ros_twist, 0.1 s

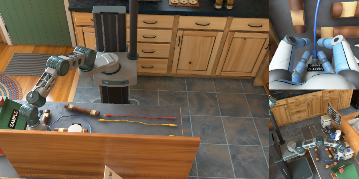R 602 -357 58, -3 0 -100, 75 66 -2, 33, tips 0 -25 158, 26 0 158, 0 26 158, -26 0 158. Base. Camera 1458 171 1401, -68 0 -73, -1 100 1

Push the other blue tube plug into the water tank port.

twist: {linear: {x: -0.016, y: 0.002, z: 0.035}, angular: {x: 0.00, y: 0.00, z: 0.00}}
gripper: {position: 0.041}
thumb: {thumb_x: 0.000, thumb_y: -0.025, thumb_z: -0.003}
index: {index_x: 0.018, index_y: 0.000, index_z: 0.000}
middle: {middle_x: 0.000, middle_y: 0.024, middle_z: -0.004}
ring: {ring_x: -0.014, ring_y: 0.000, ring_z: -0.004}
cmd_vel: {linear: {x: 0.000, y: 0.000}, angular: {z: 0.00}}
